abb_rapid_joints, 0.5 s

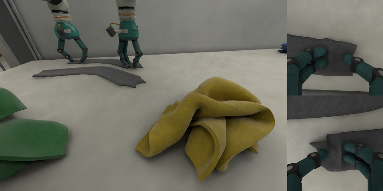R joints 115 9 -72 27 85 -88 -5, 630 54 817, 1 -1 -100, 67 74 0, 28, tips 0 -22 144, 12 23 145, -12 23 145. L joints 104 43 -67 26 -96 86 109, 703 325 817, 3 0 -100, -24 97 0, 30, tips 0 23 143, 12 -24 145, -12 -23 145. Torso joints 386. Base. Head 0 32. Camera 185 0 932, 85 0 -53, 0 -100 0
T_ROB_R: MoveAbsJ [114.9,8.9,-72.4,27.4,84.7,-87.5,-5.3], vmax, fine, tool0;
T_ROB_R: g_MoveTo 27.7;
T_ROB_R: Set_thumb [0.0,-21.9,143.8];
T_ROB_R: Set_index [11.5,22.9,145.1];
T_ROB_R: Set_middle [-11.5,22.8,145.4];
T_ROB_L: MoveAbsJ [104.5,43.3,-66.8,26.0,-95.7,86.1,109.2], vmax, fine, tool0;
T_ROB_L: g_MoveTo 29.5;
T_ROB_L: Set_thumb [0.0,23.1,143.5];
T_ROB_L: Set_index [11.5,-23.9,145.0];
T_ROB_L: Set_middle [-11.5,-23.3,145.5];
Set_torso [386.5];
Set_base [0.0,0.0,0.0];
Set_head [-0.1,32.1];

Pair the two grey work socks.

T_ROB_R: MoveAbsJ [116.8,1.6,-72.1,12.1,84.9,-86.6,-13.0], vmax, fine, tool0;
T_ROB_R: g_MoveTo 0.0;
T_ROB_R: Set_thumb [0.0,-7.9,141.3];
T_ROB_R: Set_index [11.5,8.0,143.4];
T_ROB_R: Set_middle [-11.5,8.0,143.8];
T_ROB_L: MoveAbsJ [104.8,41.4,-67.1,23.5,-96.0,85.6,108.6], vmax, fine, tool0;
T_ROB_L: g_MoveTo 0.0;
T_ROB_L: Set_thumb [0.0,4.8,139.6];
T_ROB_L: Set_index [11.5,-5.8,142.0];
T_ROB_L: Set_middle [-11.5,-5.5,141.8];
Set_base [-0.1,0.0,0.0];
